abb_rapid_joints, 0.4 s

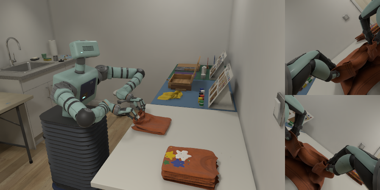R joints 83 52 -87 136 32 -113 148, 500 -63 75, 57 19 -80, 81 0 58, 0, tips 13 30 105, 18 41 105, 4 39 105. L joints 85 55 -90 137 30 -110 149, 502 73 76, 57 -19 -80, -81 1 -58, 0, tips 14 -28 105, 18 -41 105, 3 -38 105. Torso joints 156. Base. Camera 957 -1186 690, -32 88 -35, 94 33 -3
T_ROB_R: MoveAbsJ [82.8,51.9,-87.0,136.2,32.0,-112.7,147.7], vmax, fine, tool0;
T_ROB_R: g_MoveTo 0.0;
T_ROB_R: Set_thumb [13.3,30.2,104.8];
T_ROB_R: Set_index [18.0,40.7,105.0];
T_ROB_R: Set_middle [4.1,39.1,105.2];
T_ROB_L: MoveAbsJ [85.5,54.6,-90.4,137.0,30.4,-109.5,148.5], vmax, fine, tool0;
T_ROB_L: g_MoveTo 0.0;
T_ROB_L: Set_thumb [13.7,-27.8,104.6];
T_ROB_L: Set_index [17.9,-40.6,105.0];
T_ROB_L: Set_middle [2.9,-37.6,105.0];
Set_torso [155.9];
Set_base [0.0,0.0,0.0];

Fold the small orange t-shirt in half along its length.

T_ROB_R: MoveAbsJ [82.6,51.5,-87.4,136.1,31.4,-113.2,147.8], vmax, fine, tool0;
T_ROB_R: g_MoveTo 0.3;
T_ROB_R: Set_thumb [16.4,61.1,89.7];
T_ROB_R: Set_index [15.0,20.7,93.7];
T_ROB_R: Set_middle [4.2,29.6,99.6];
T_ROB_L: MoveAbsJ [85.1,54.5,-90.8,136.9,29.4,-109.7,149.0], vmax, fine, tool0;
T_ROB_L: Set_thumb [16.4,-58.3,90.4];
T_ROB_L: Set_index [14.9,-19.4,93.6];
T_ROB_L: Set_middle [5.1,-27.9,98.9];
Set_base [-0.1,0.0,0.0];
